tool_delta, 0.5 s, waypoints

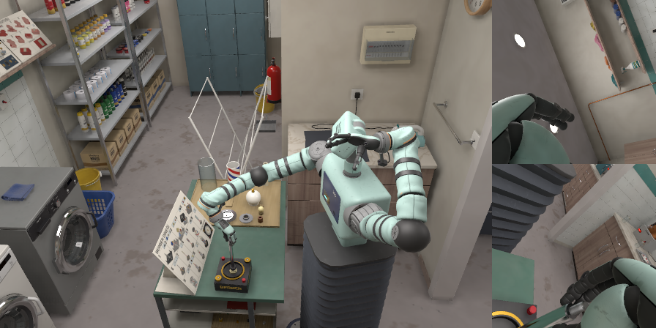R -140 1226 1186, 0 100 0, 72 0 -70, 18, tips 12 24 105, 20 54 105, 5 54 106. L 240 629 924, -71 21 -67, 68 44 -58, 81, tips 13 10 103, 18 -89 104, 3 -90 105. Base. Camera 2340, -3 57 82, 100 6 0

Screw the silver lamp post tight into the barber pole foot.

R499502499500500446501t500500500m499501500 L499502501500500500500t500500500i500500500 B500500500
